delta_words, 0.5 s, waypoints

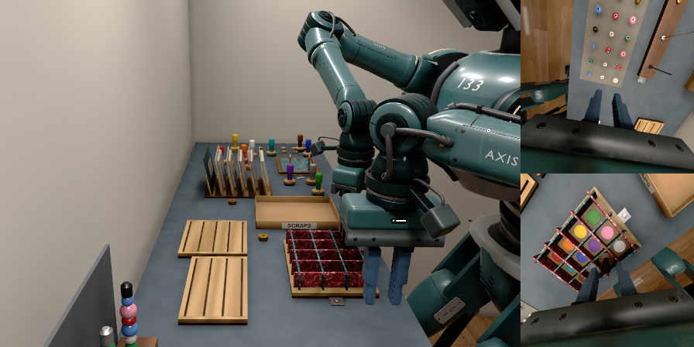R 180 376 835, -1 100 1, 47 0 88, 32. L 155 314 492, -1 100 0, -100 -1 -3, 20. Base. Camera 466, 1 32 95, 100 -2 0

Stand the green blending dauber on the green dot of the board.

R left 9 up 5 away 198 tipright 1 L right 0 B500500500
